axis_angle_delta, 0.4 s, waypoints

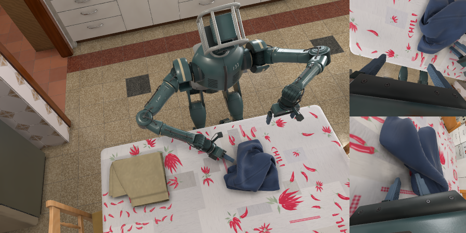R 496 -83 34, 38 66 -65, 66 29 69, 39. L 441 176 240, 0 0 -100, 0 -100 0, 110. Base. Camera 997 -340 1404, -52 2 -85, 22 97 -11

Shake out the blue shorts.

right position: -0.2 0.3 -0.1; rotation: 0.26 0.73 -0.64 15.7
left position: 0.0 0.0 0.0
